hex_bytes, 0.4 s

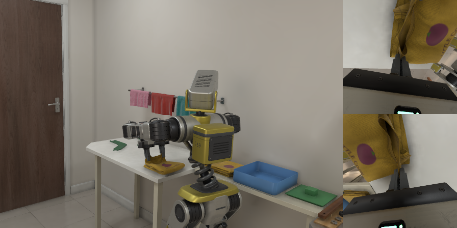R -34 593 1949, 17 97 -17, -67 24 70, 3. L -126 592 1861, 17 97 -17, 67 -24 -70, 3. Base. Camera 649, 1 16 99, 100 -4 0

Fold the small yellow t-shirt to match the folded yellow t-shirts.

8088648A8840808800FFF7F57A08AB7CC7FB7FEFFF800800800
